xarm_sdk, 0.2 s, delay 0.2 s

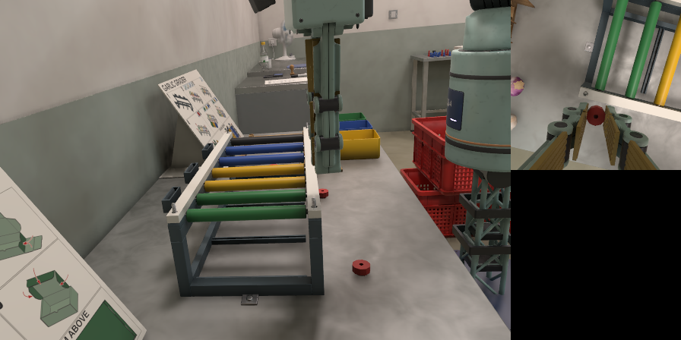R 573 767 208, 0 0 -100, 11 -99 0, 25. Base. Camera 599 1302 372, 13 -94 -32, -99 -10 -9
arm.set_servo_cartesian([573.4, 766.8, 208.0, 179.9, 0.0, 6.5])
arm.set_gripper_position(121)
base.move(0.0, 0.0, 0.0)

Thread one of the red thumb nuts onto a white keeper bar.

arm.set_servo_cartesian([580.8, 779.7, 197.2, 180.0, 0.0, 32.1])
arm.set_gripper_position(2)
